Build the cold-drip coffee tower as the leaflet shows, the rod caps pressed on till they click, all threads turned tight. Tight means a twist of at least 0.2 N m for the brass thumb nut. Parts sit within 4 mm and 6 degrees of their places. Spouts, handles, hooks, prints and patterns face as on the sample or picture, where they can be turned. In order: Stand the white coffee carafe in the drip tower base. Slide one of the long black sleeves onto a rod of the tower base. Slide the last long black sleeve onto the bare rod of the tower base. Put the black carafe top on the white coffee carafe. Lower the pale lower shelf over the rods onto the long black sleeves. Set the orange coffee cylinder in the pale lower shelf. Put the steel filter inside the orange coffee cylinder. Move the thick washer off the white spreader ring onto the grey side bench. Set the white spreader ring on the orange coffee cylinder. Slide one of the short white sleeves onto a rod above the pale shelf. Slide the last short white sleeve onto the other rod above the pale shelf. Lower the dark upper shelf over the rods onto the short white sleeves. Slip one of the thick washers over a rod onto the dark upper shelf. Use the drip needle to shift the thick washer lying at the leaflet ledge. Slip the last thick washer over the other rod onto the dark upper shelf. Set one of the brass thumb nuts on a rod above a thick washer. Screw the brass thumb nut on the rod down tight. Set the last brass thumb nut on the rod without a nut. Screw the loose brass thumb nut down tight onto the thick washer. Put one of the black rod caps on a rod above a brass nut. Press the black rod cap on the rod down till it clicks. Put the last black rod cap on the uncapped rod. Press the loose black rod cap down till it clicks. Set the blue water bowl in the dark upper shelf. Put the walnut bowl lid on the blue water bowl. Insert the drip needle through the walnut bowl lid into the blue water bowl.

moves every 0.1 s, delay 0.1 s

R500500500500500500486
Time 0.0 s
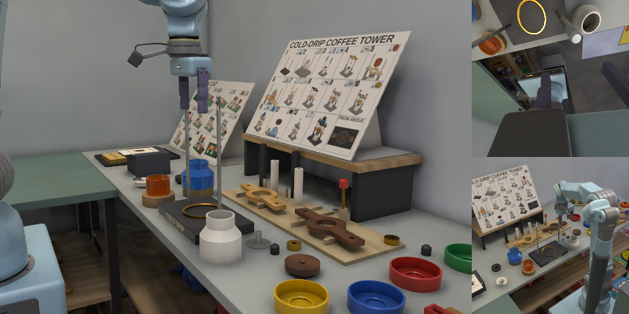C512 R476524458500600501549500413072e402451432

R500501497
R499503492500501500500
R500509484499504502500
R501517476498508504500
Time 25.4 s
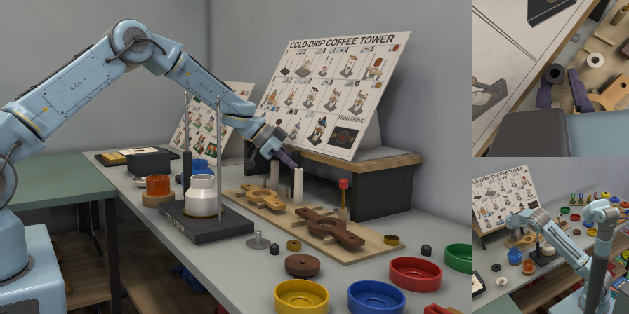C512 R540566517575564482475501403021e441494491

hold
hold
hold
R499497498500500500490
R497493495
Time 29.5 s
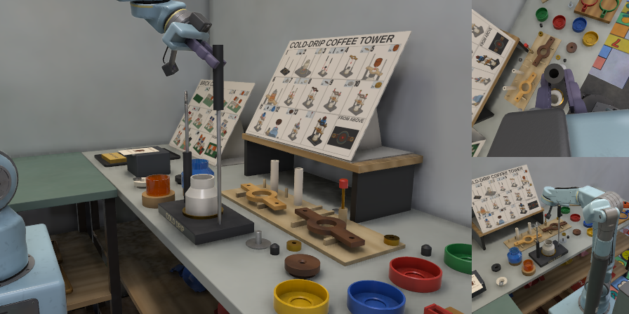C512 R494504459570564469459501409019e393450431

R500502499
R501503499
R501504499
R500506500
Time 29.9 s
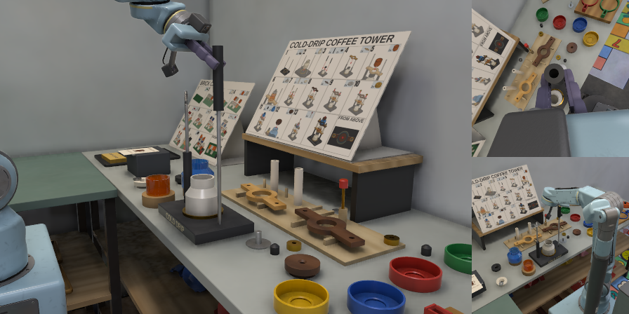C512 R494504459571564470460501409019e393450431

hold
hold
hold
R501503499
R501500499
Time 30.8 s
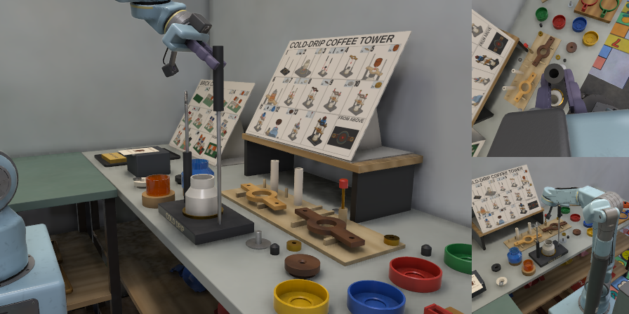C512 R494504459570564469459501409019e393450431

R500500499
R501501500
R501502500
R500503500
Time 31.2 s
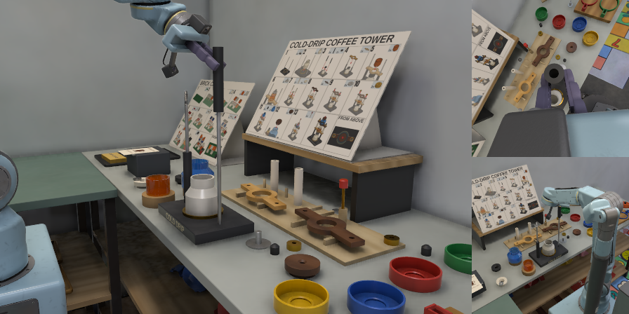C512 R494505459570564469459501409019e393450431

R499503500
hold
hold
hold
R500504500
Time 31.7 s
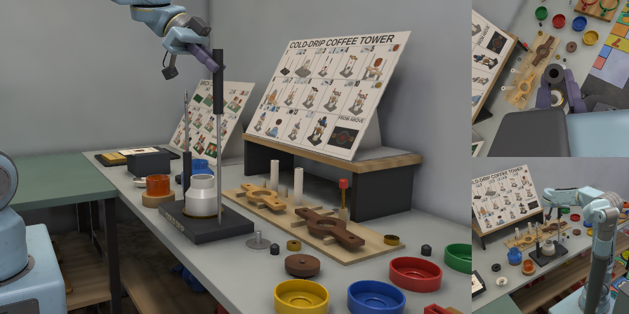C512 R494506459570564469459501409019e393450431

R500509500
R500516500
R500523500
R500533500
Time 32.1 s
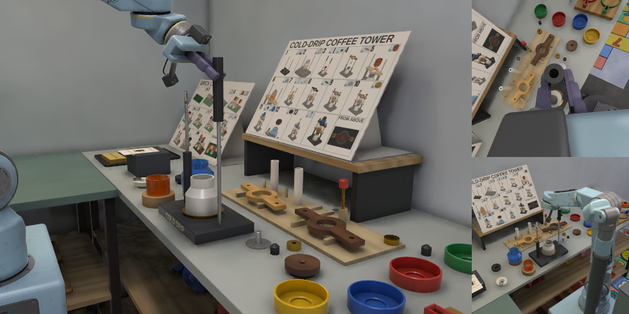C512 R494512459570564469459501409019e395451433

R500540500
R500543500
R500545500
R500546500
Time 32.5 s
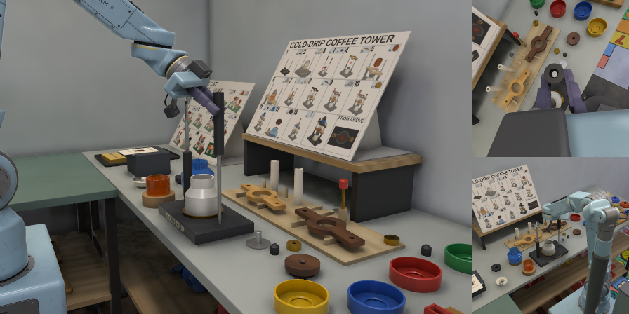C512 R494531459570564469459501409019e400452442

R500546501
R500543500
R500540500
R500535500
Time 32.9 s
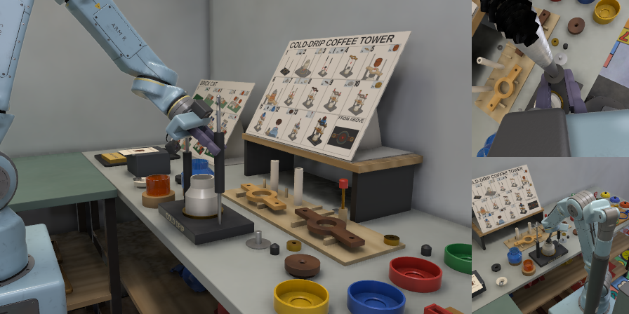C512 R495548459571564469459501409019e406455452

R499529500
R499523500
R500518500
R500512500
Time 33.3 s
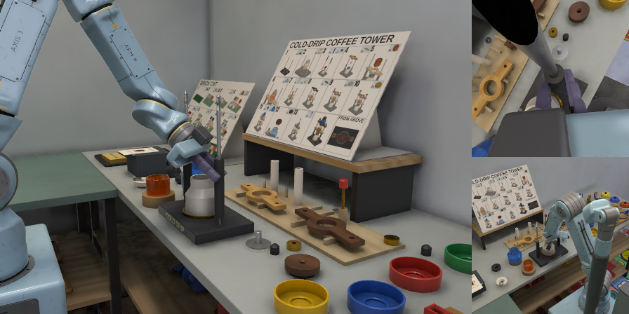C512 R495560459571564469459501409019e413460461

R500508500
hold
hold
R500500500500500500522
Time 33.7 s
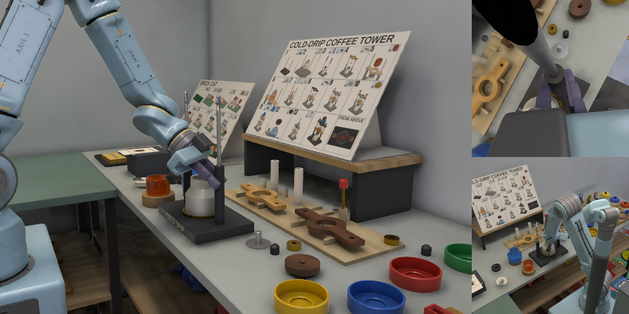C512 R495562459571564469459501409019e416461464

hold
hold
hold
hold
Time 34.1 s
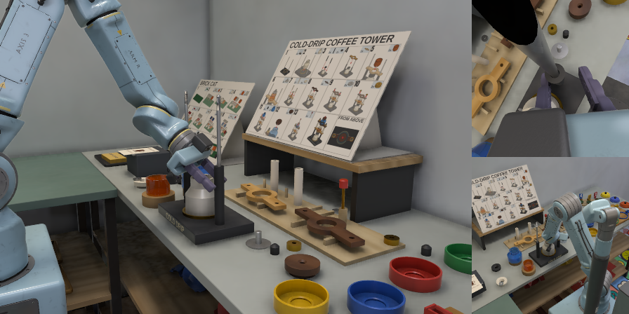C512 R495562459571564469459501409041e416461464

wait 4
R501500501
R500500502
R496496503
R490491505
R480483510500499500500
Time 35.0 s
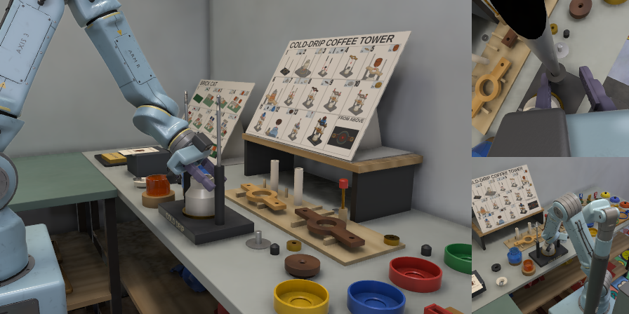C512 R494562460571564469459501409041e415461464

R472476516501497501500
R465475524502493504500
R461479531502490508500
R462486536502487509500
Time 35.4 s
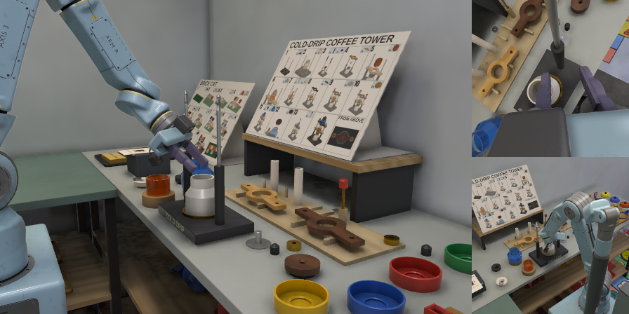C512 R483553467570566474464501407041e404455454

R463493542503485510500
R467501548502484511500
R474507551502484511500
R481511554501485511500
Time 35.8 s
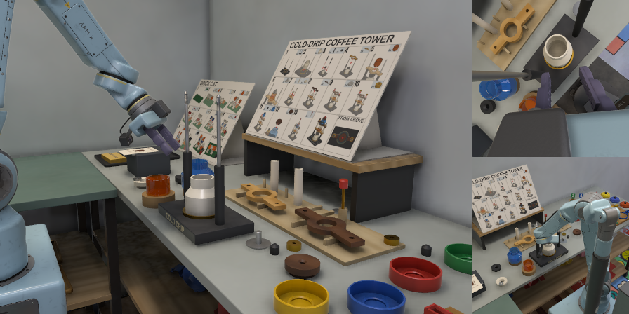C512 R467549485564577490484500401041e397452446

R487512556500485511500
R493512558500484511500
R499511557500484511500
R502510556499484511500
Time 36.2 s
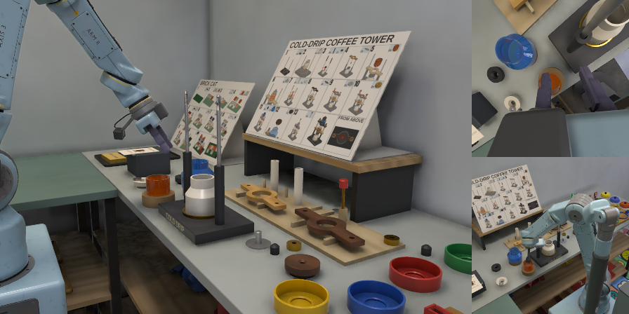C512 R460554511549587505510500400041e403457460

R504510555498485511500
R504510556498485511500
R503511555497485510500
R500514554496484510500
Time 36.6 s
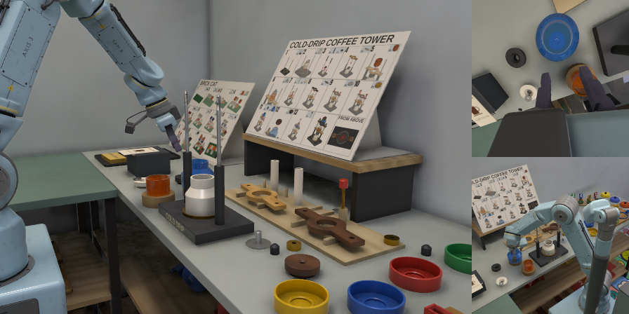C512 R461558536533594511532500405041e415465473

R497518552496485510500
R495520547496486508500
R493519540496487507500
R494515529497491505500
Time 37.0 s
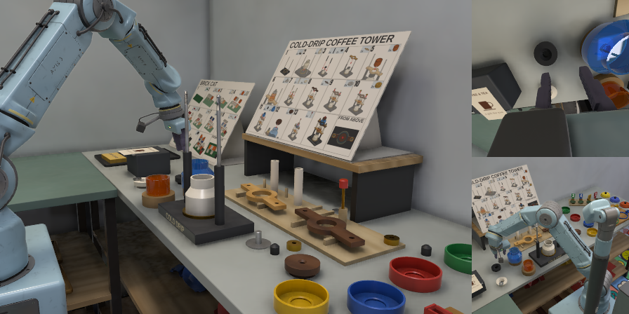C512 R460565555519598511550500413041e424475484

R496510518499495503500
R498504508500497502500
R500501502
R501500499500500500500
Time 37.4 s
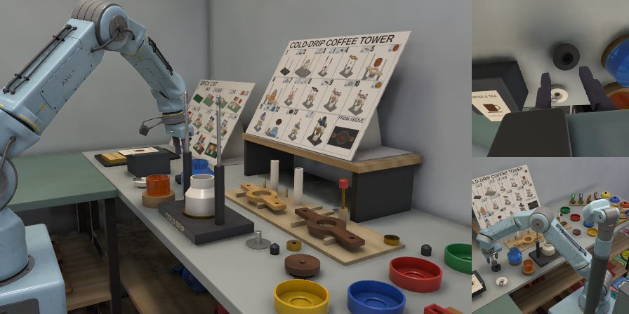C512 R458569564512599509558501419041e427483490

hold
R500501500500500500521
R500503500
R500505500
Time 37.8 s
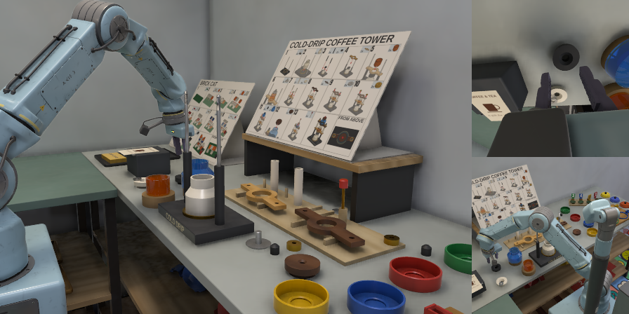C512 R458570564512599509558501419050e428483490

R499510500
R499516500
R499522500
R500525500500500499500
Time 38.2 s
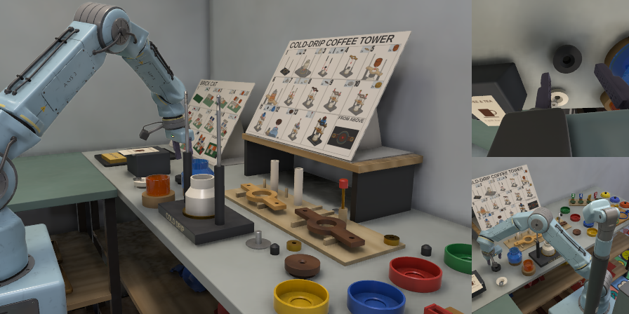C512 R458575564512599509558501419062e429485492

R500525500
R500523499
R501516498
R502510497
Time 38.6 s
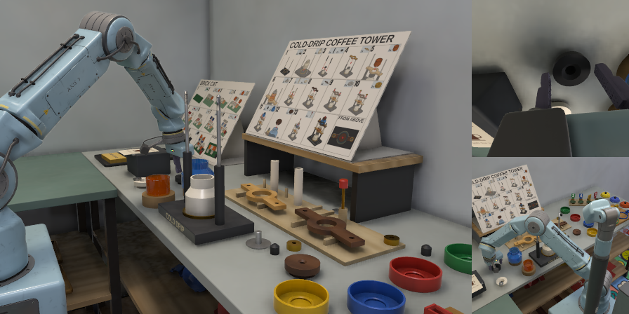C512 R458584564512599509558500419062e429489495

R502504498
hold
hold
R500500500500500500487
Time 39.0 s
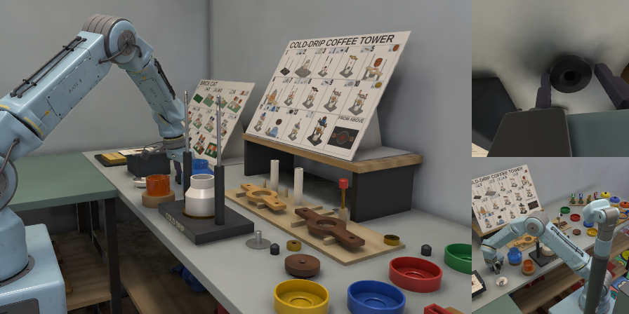C512 R458587563512599509558500419062e430490496

hold
hold
hold
R500499500
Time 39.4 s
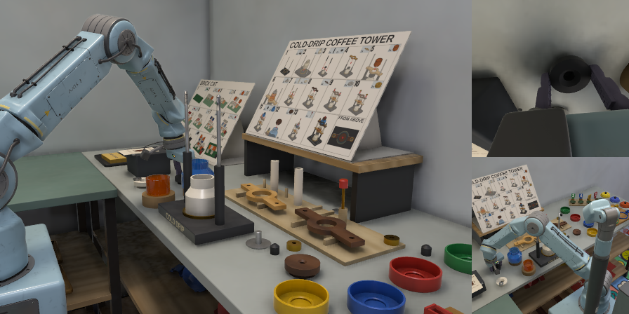C512 R458587563512599509558500419054e430490496

R500494500500500500494
R500486500
R502474497
R504463494
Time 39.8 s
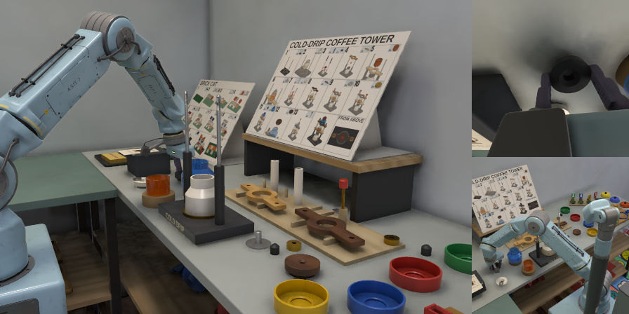C512 R458583563512599509558500419053e430488495

R508456487
R511455481
R514456476500498500500
R516458473500496500500
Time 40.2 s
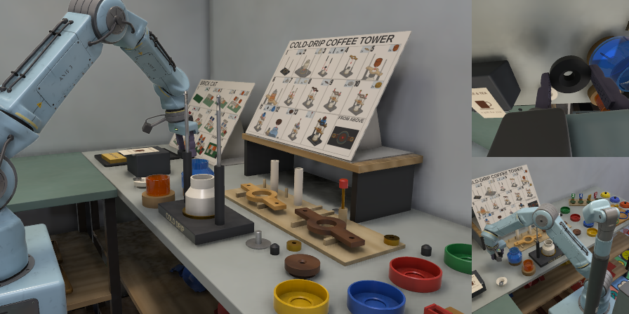C512 R462564556513599509559500419053e428479486

R517461469499493501500
R518462466499491501500
R519465464500490500500
R519468463500490500500
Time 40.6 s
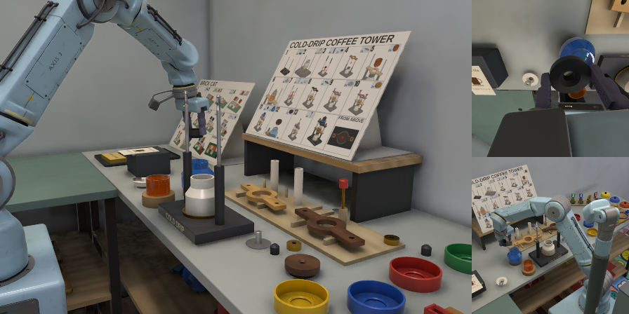C512 R471545540511599511569500428053e427468468

R519471461500491500500
R518474460500491500500
R519476456500490500500
R518479455499490500500
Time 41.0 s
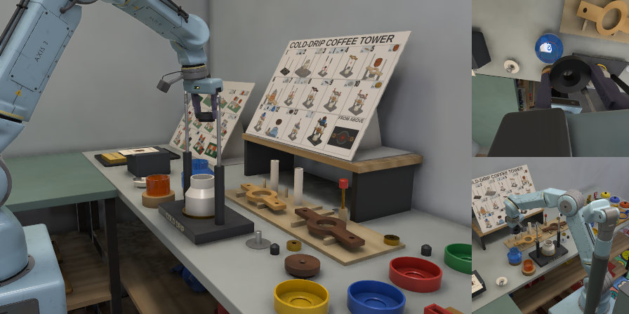C512 R478535525510599512577500437053e426463458

R517483453499490500500
R514489452500491500500
R511497449500491500500
R506505449500491500500
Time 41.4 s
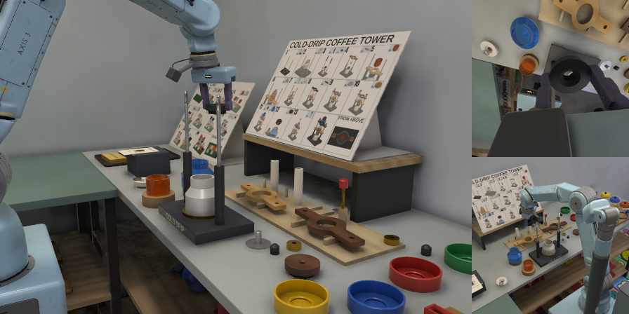C512 R485529504508599513586500448053e423459446

R500517454500490500500
R493528459500490500500
R487536468499491500500
R484541476499491500500
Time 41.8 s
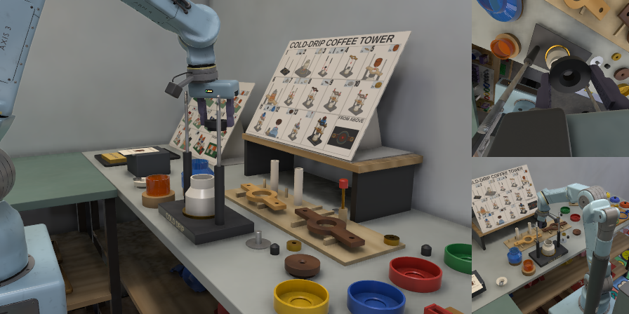C512 R483540483506599514593500463053e418455436

R484541484500491500500
R485538489500492500500
R488527493500495500500
R493517496500497500500
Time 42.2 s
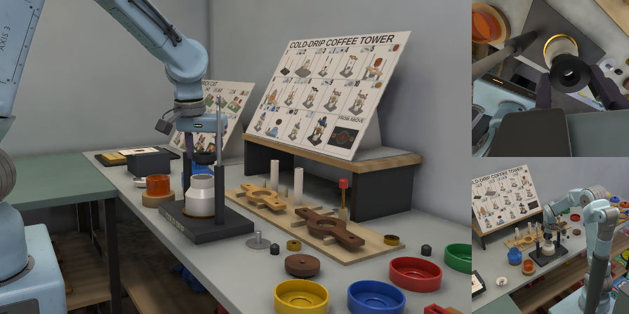C512 R477555478504599514596500473053e419456436

R497508498
hold
hold
R501502500
R501506501
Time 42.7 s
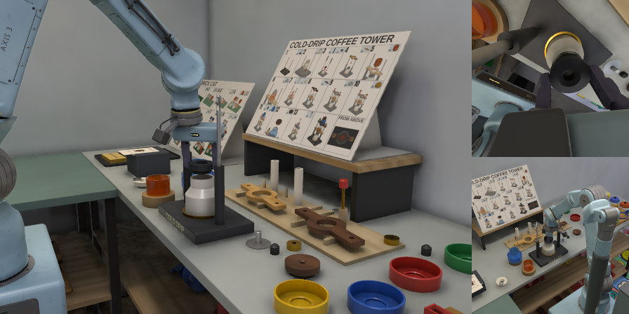C512 R476558478504599515597500475053e421456436

R501508501
R501507500501500499500
R500506500
R500506500
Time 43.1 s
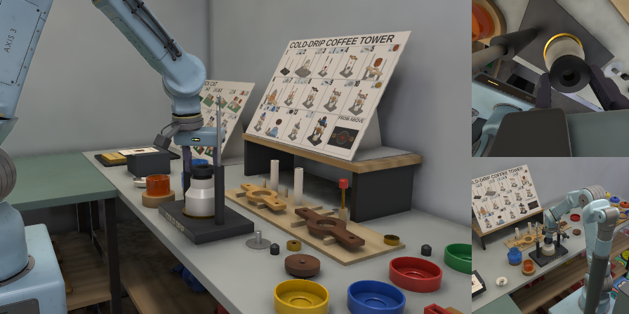C512 R476561478504599515597500475053e423457436

R500505500
R500503500
hold
hold
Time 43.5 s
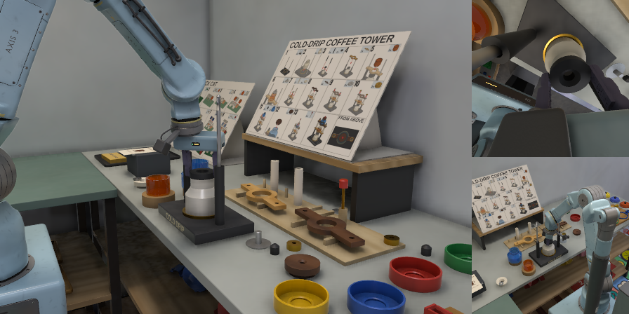C512 R476563478505599515597499475053e424458436

hold
R500500500500500500510
R500500500500500500506
hold
hold
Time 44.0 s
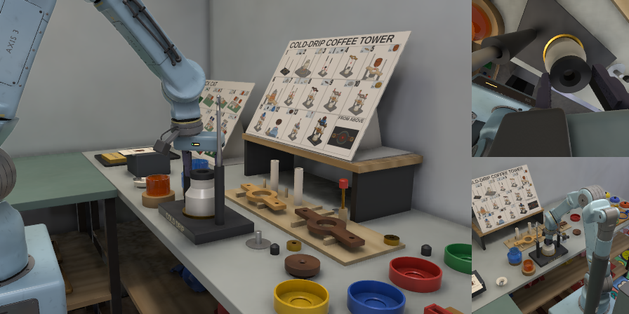C512 R476563478505599515597499475059e424458436

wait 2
R499500500
hold
R499497500
R499492500
R501486501
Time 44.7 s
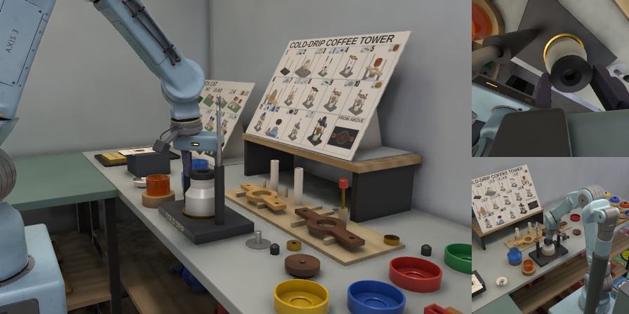C512 R476562478504599515597500475059e423457436

R505483502
R513484507499497500500
R525489515497493501500
R532498523496488501500e535515509
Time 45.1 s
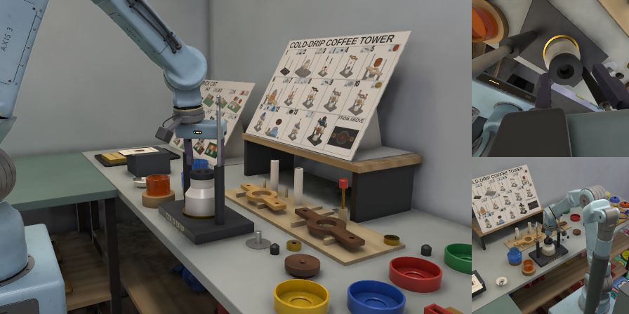C512 R478556479505599515597499476059e422457436

R533508530495485501500
R530516533495484501500
R528522535495484500500
R528522531495484499500
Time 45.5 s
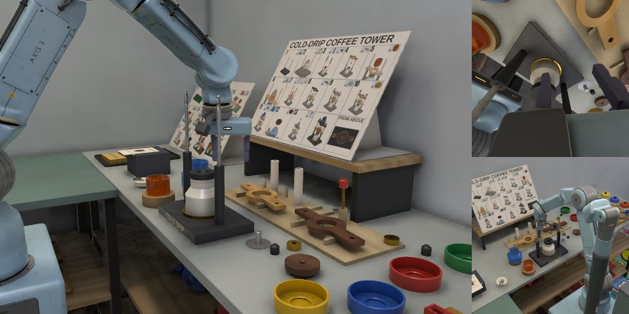C512 R493559493500600507600500500059e443469445

R527518524495486499500
R524512517496489499500
R519506509498493499500
R511502503499496500500
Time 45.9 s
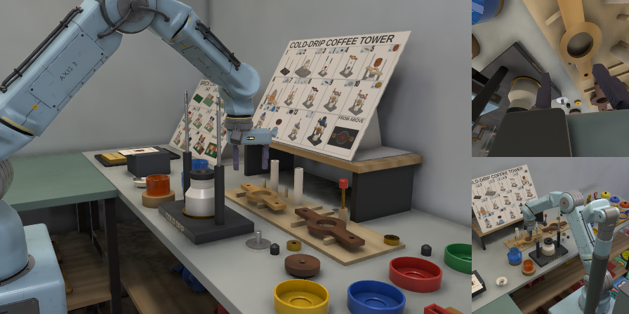C512 R504566503500600501598500519059e452478453

hold
hold
R500499500
hold
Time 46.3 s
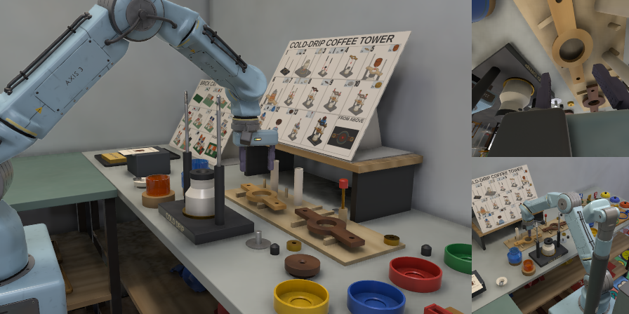C512 R506566503500600500598500521059e453479453

R500501500500500499462
R500502500
R500504500
R500508500
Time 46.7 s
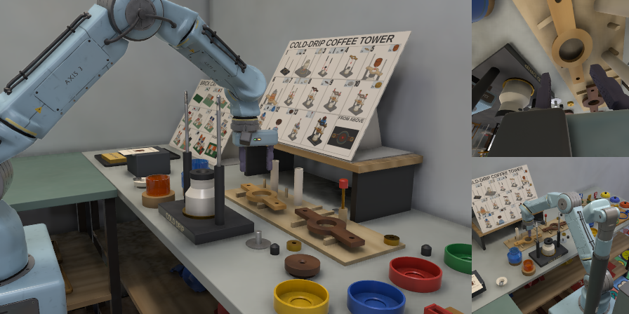C512 R506567503501600500598499521051e453479454

R500512500
R500514500
R500518500
R500522500
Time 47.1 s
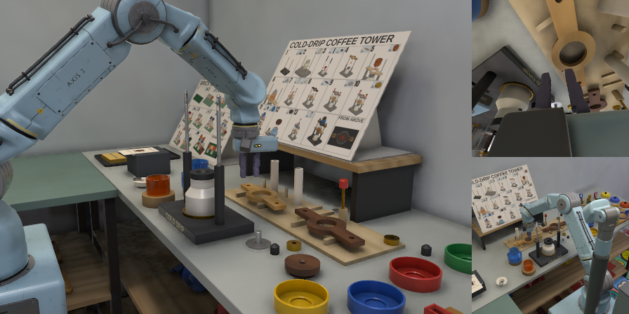C512 R506571503501600500598499521021e454481454

R500523500
R500521500
R501517500
R503511500
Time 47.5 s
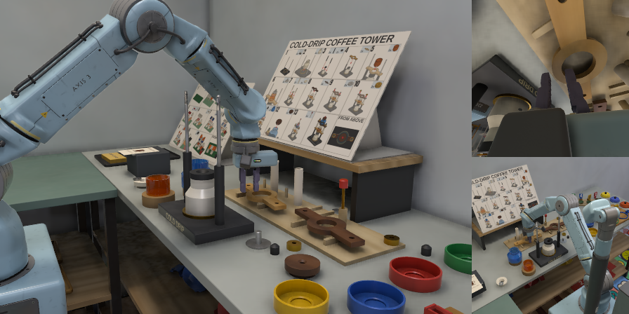C512 R506582503501600500598499521021e458485456

R503506500
hold
hold
R500500500
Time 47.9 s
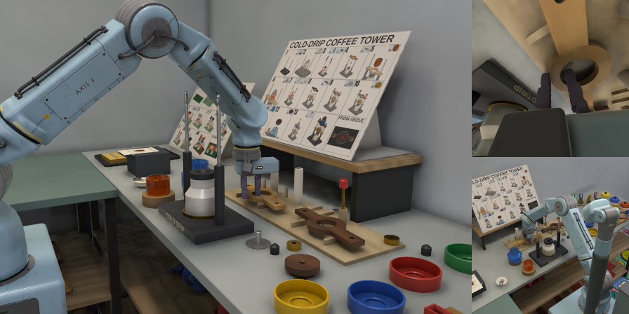C512 R507584503501600500598499521021e459487456

hold
R500500500501500500487
hold
R500500500
hold
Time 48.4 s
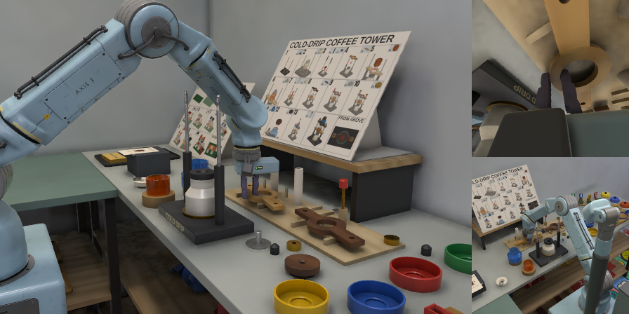C512 R507584503501600501598499521015e459487456

hold
hold
R500497500
R500492500
R498482499
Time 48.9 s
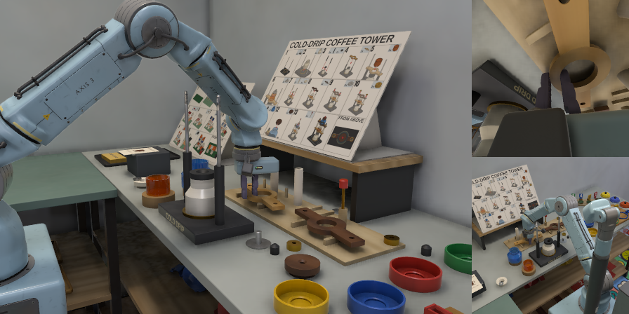C512 R507584503500600501598499521014e459486456

R495470497
R492461493
R488455490499499500500
R485453489499498500500
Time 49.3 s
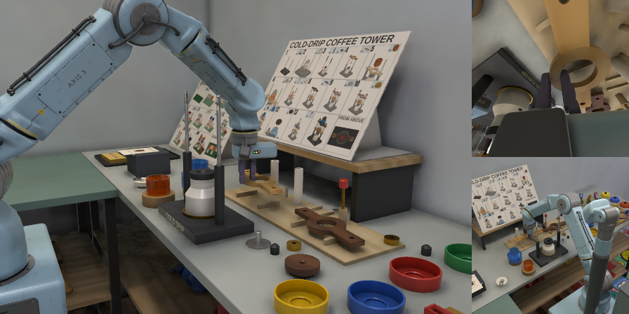C512 R505572502501600501598499521014e454480453

R484453488500498501500
R484454486500498501500
R483454485500498500500
R481454485500497500500
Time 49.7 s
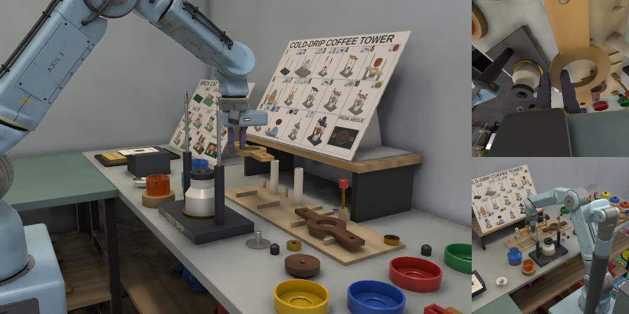C512 R498549495500600501597499525014e439466445

R482455483
R481456482500498501500
R479457481500497500500
R478459479500497500500
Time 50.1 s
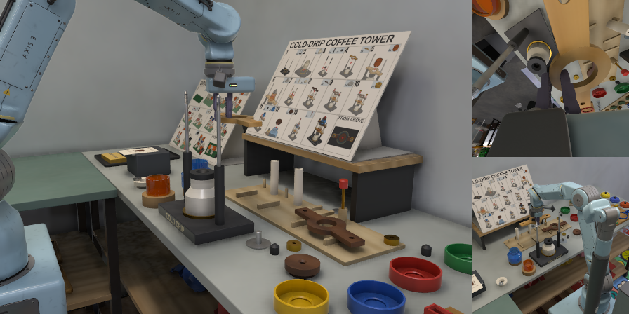C512 R490532489500600501596499527014e428460440

R477463477499498500500
R476470474499498501500
R475481473500498500500
R479492477
